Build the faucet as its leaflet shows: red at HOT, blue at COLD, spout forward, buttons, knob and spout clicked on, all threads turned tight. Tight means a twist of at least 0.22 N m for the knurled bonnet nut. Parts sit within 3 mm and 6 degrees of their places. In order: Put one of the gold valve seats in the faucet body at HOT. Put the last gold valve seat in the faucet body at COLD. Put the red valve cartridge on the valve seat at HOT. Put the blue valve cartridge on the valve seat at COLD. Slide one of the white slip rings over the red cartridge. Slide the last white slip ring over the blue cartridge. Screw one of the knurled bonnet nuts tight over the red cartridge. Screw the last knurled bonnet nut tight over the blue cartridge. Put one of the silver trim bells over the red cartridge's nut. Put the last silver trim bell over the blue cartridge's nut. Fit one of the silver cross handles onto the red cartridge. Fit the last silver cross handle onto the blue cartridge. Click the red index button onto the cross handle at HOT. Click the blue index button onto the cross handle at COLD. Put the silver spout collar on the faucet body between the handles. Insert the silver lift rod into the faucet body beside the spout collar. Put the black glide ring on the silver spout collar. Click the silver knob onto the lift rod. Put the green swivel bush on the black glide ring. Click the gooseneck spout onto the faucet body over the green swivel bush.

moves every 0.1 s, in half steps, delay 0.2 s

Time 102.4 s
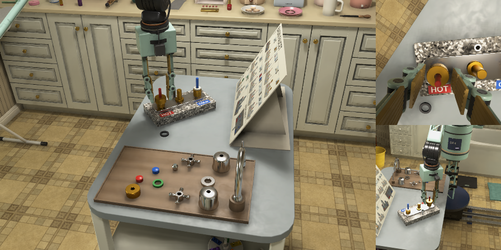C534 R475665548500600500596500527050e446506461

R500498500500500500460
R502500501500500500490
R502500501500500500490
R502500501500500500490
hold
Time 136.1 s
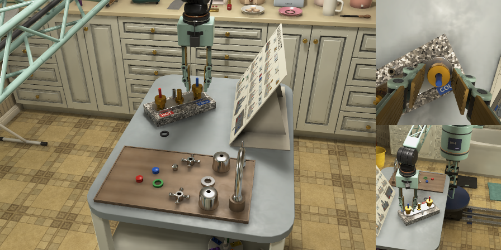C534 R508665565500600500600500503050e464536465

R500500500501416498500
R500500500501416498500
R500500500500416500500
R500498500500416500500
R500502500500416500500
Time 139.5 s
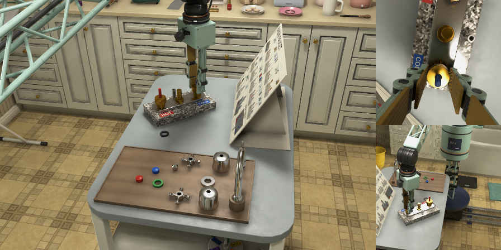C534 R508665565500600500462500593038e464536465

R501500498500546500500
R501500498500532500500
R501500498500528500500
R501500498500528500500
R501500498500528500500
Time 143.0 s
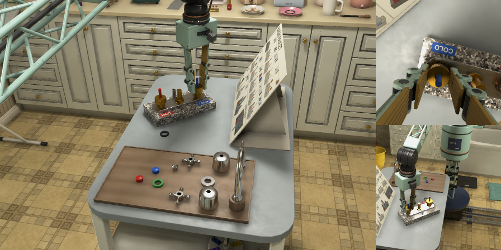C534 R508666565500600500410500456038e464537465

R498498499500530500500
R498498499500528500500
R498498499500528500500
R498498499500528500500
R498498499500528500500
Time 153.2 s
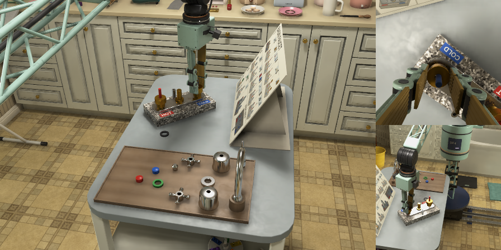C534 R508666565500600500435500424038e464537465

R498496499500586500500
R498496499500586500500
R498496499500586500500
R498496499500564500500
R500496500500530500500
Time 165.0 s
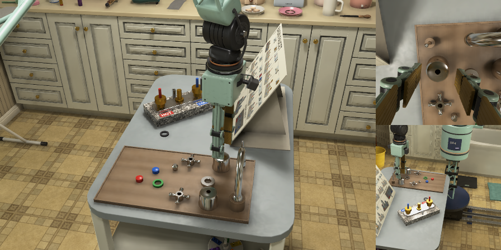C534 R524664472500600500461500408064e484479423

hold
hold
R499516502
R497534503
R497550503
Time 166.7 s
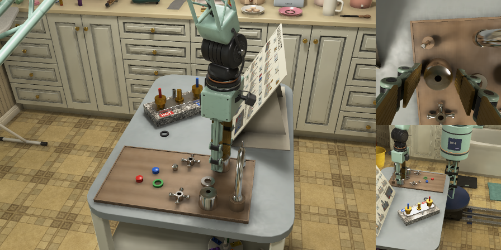C534 R523676472500600500461500408060e487488428

R500500500500500500490
R500500500500500500490
R500500500500500500490
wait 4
R498476505
R493454512
R479434532500494500500
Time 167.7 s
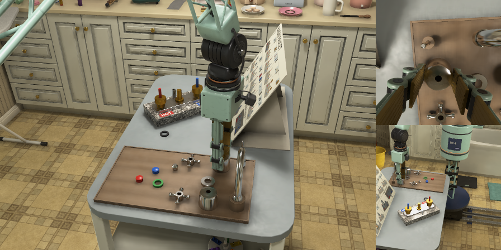C534 R523675472500600500461500408050e486487427

R465434555499490502500
R455436572497488501500
R449436576497488501500
R448438578500488500500
R448436578502488501500
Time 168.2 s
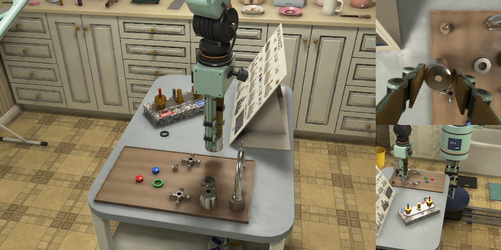C534 R516659485500600500467500406050e474478429

R451438577502488501500
R451440577501488503500
R449438576501486503500
R448436578501486503500
R450438579502488501500
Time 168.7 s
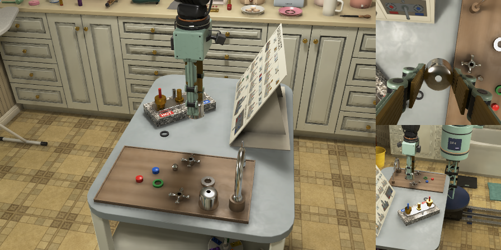C534 R503643505500600499478499403050e461474433

R450440579502488501500
R449440576502488501500
R451440577502488501500
R449444580502486501500
R446454583501486503500
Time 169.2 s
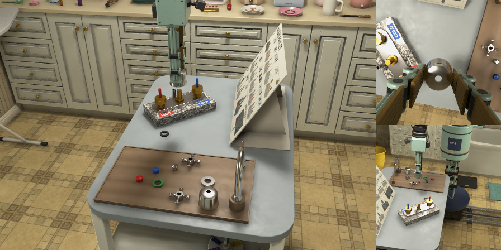C534 R490626525501600499489499401050e450473438

R446482583502486501500
R450516579502488501500
R464564556502492501500
R482596531504496502500
R495614511
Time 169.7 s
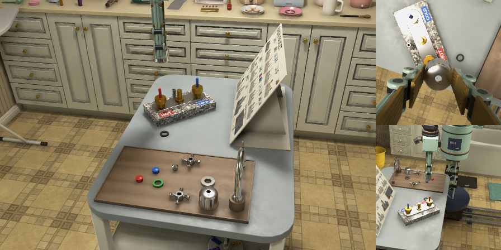C534 R477621545500600498501498400050e443484449

R500610500
R501600498504500500500
R503586499
R502564496
R501544498
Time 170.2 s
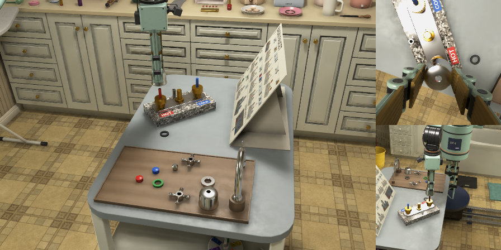C534 R475648548499600499502499400050e445497457

R501522498
hold
hold
hold
hold
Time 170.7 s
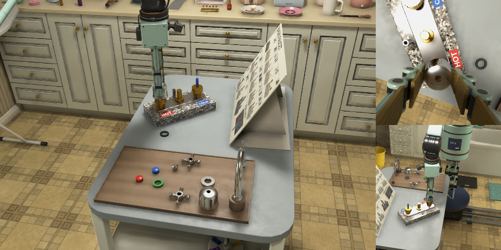C534 R475656547500600500502500400050e446500458

R500504500
R499506502
R499510502
R499510502
R500512500
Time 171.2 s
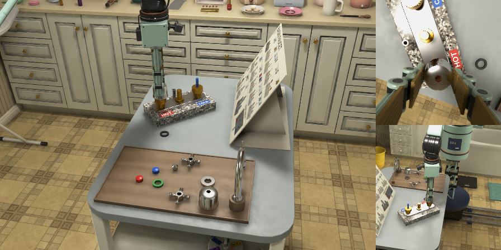C534 R475657548500600500502500400050e446501458

R500512500
R500512500
R500512500
R500512500
R500512500
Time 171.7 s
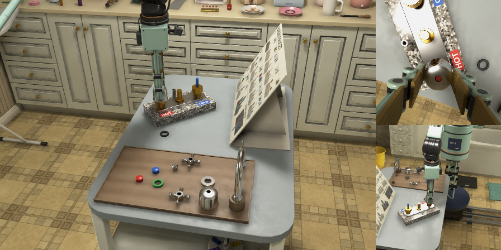C534 R475660548500600500502500400050e446503459

R500512500
R500512500
R500512500
R500510500
R500510500
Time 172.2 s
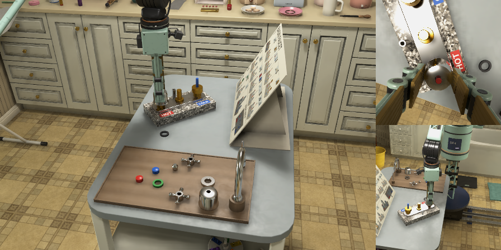C534 R475663548500600500502500400050e446505460

R500510500
R500512500
R500510500
R500506500
hold
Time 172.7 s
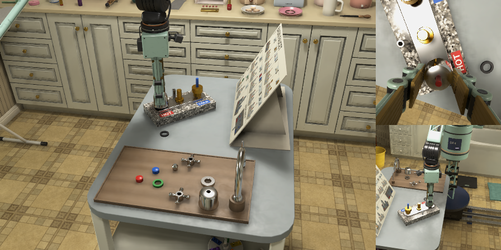C534 R475666548500600500502500400050e447507461

hold
R500500500500500500511
hold
hold
hold
hold
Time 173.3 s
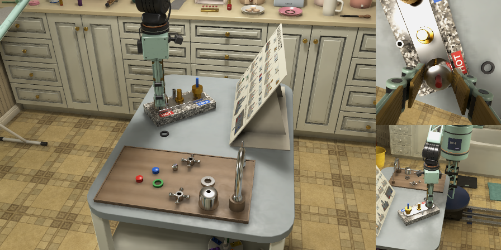C534 R475666548500600500502500400062e447507461

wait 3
R500476500
R500450500
R501416498
R503404493
R511404470
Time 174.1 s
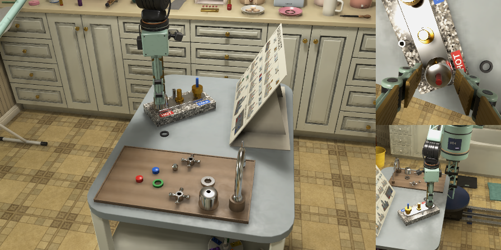C534 R475659548500600501502501400061e446500458

R519418443
R528448416
R535478402
R536502393
R536514393
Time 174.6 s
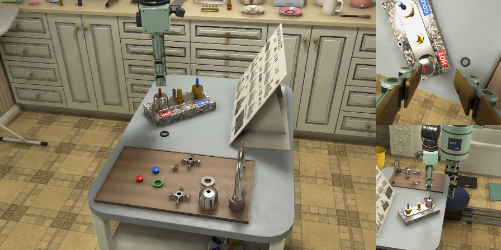C534 R479640535500600502502502400061e448481445

R536520393
R538520394
R538518394
R536520393
R536520393
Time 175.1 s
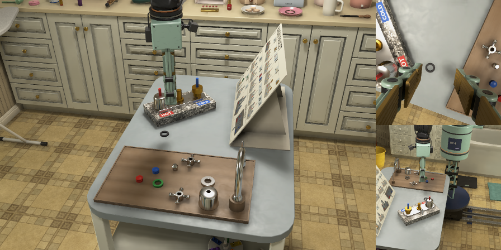C534 R489644507500600502502502400061e455471433

R536520393
R536518393
R538520394496500500503
R538518394
R536520393
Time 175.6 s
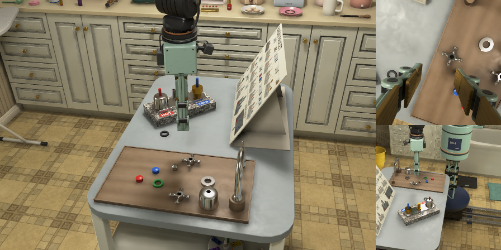C534 R498649480500600502502502400061e465465422

R535520395
R535520395
R538520394
R534520397
R530528413
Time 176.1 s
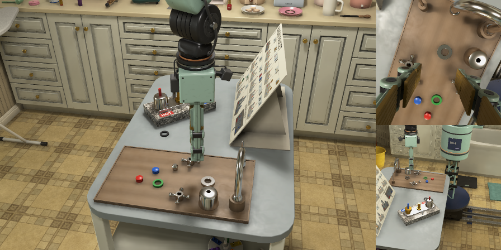C534 R507654452499600502502502400064e477463411

R522536435
R514538464
R504532486
R498520499
hold
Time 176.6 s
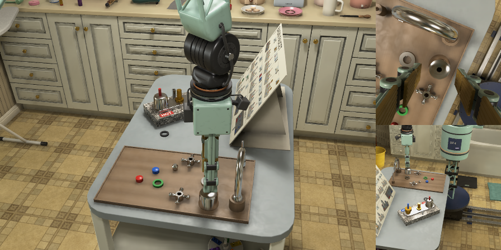C534 R513662435499600501502501400064e486466407

hold
hold
R499518502
R497536501
R499550502
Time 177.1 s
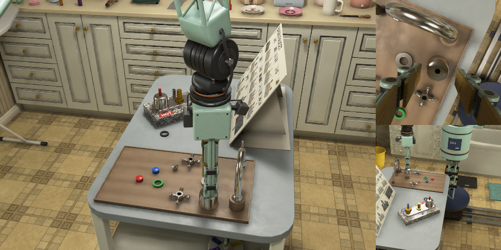C534 R513664435500600500502500400064e487468409

R499548502501500498500
R500538500
R498526499
R498512499
hold
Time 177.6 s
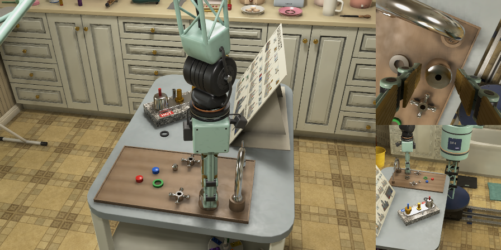C534 R513675436500600500502500400064e491476414

hold
hold
R501500498500500500460
R500500500500500500460
R500500500500500500460
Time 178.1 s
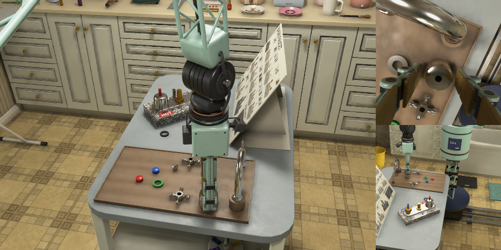C534 R512675435500600500502500400064e491477414

R500500500500500500460
R500500500500500500490
R500500500500500500490
R500500500500500500490
hold
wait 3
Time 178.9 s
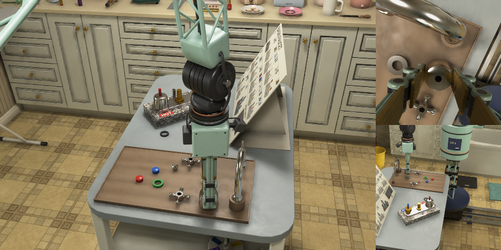C534 R512675435500600500502500400049e491477414

R499478506
R499456517
R498440545
R497442575
R497448595
R497452601
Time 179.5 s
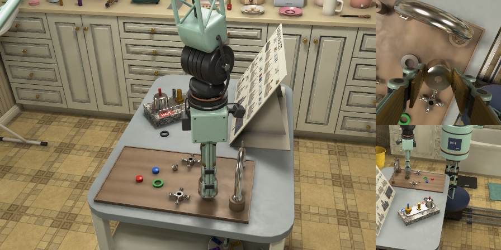C534 R512665444501600500502500400049e484470413

R496454603
R495454605
R495452605
R496454603
R496454603
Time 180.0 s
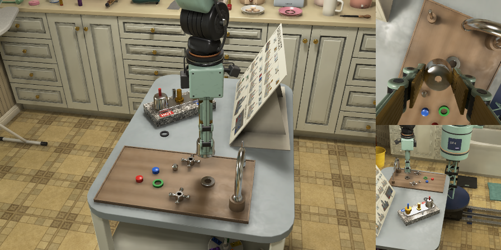C534 R511652470500600499502499400049e473468420

R496454603
R497454601
R496454603
R496454603
R496452603
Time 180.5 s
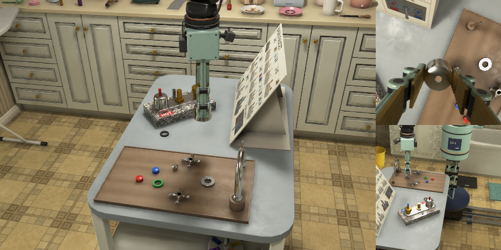C534 R510640497500600499502499400049e467471428

R497454601
R497454601
R496454603
R498456604
R498456604
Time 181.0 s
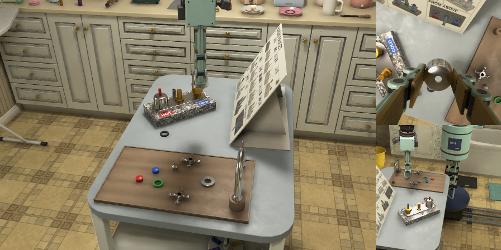C534 R510628523500600499502499400049e462479437

R498458604
R497462606
R496474608
R496502603
R497534595
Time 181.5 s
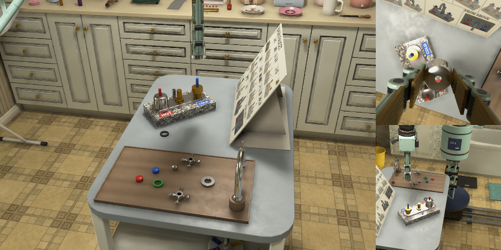C534 R509617550500600499502499400049e461496450

R498572569
R501598542504500500500
R503614517
R502614505
R502604501
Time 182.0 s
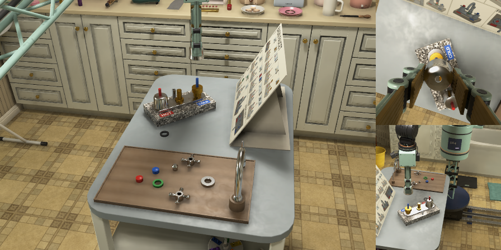C534 R508634565500600498502498400049e462522462

R503590499
R503568499
R501548498
R501524498
hold
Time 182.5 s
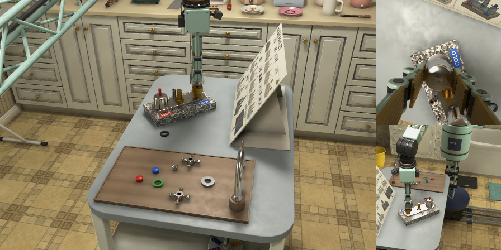C534 R508655566500600500502500400049e463531464

hold
hold
hold
R500504500
R500506500
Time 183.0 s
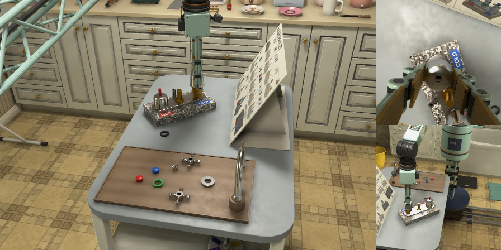C534 R508656565500600500502500400049e463531464

R500510500
R501512498
R501512498
R500512500
R500510500
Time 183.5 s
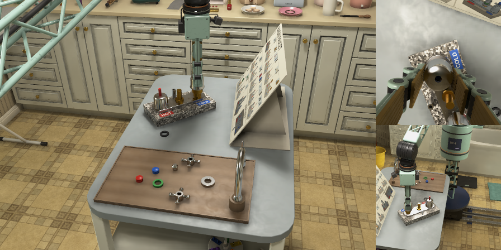C534 R508658565500600500502500400049e464532464

R500512500
R500512500
R499512502
R499510502
R500510500
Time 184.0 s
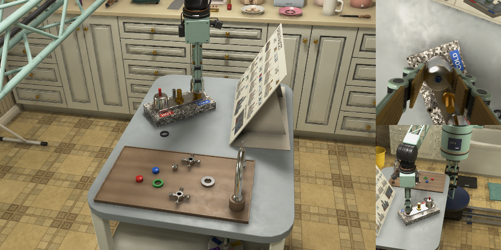C534 R508662565500600500502500400049e464534465

R500510500
R500512500
R500512500
R500512500
R500512500
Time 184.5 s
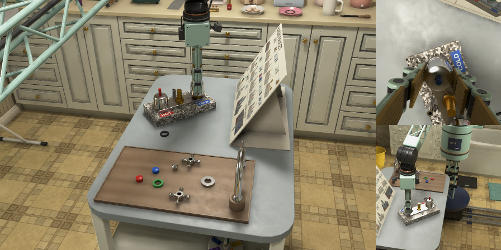C534 R508664565500600500502500400049e464536465

R500510500
R500506500
hold
hold
R500502500500500500512
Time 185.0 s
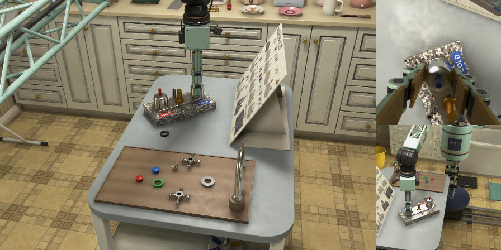C534 R508666565500600500502500400049e464537465

hold
hold
hold
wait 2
R500474500
R501446498
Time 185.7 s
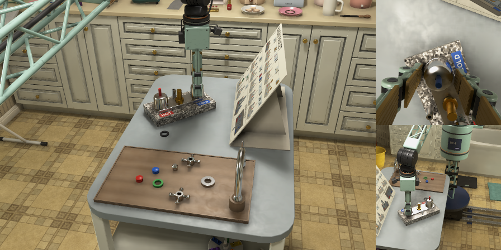C534 R508667565500600500502500400061e464537465

R501412498
R501400494499496502500
R499398473497488501500
R497410448497478501503
R494444425497468501500
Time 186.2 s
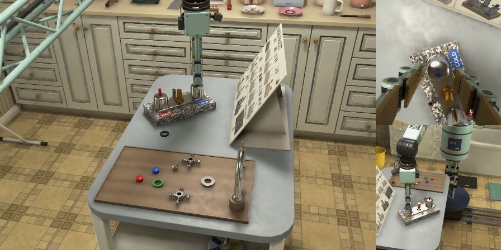C534 R508649565500600501504501400061e463522461

R494478414497462501500
R492506409497460501500
R492516409497460501500
R493524407497462501500
R495530408496462500500
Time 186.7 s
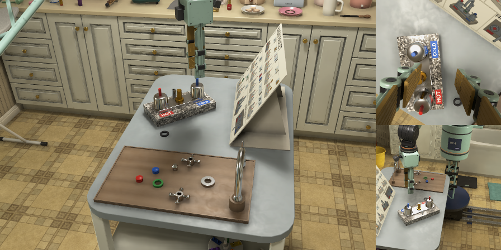C534 R507640544500600502534501406064e462496449

R495530408496462500503
R491530411495460502504
R492532409497460503500
R494530410497462501503
R495532408497462501500
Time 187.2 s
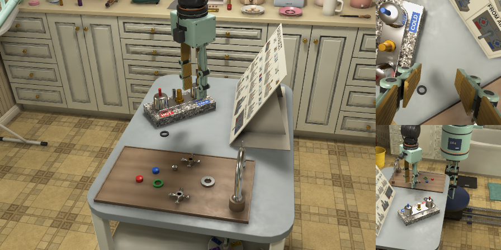C534 R505648521500600501565501424068e464484441

R494530410496460500500
R494532410496460500500
R494530410497462501500
R492532409497462501500
R493532412497462501500
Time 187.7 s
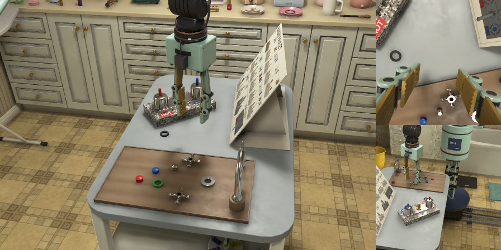C534 R503656498500600501587501451069e467478433

R493540422496466500500
R495546437496474500500
R496544463496484500500
R498536484
R501518498
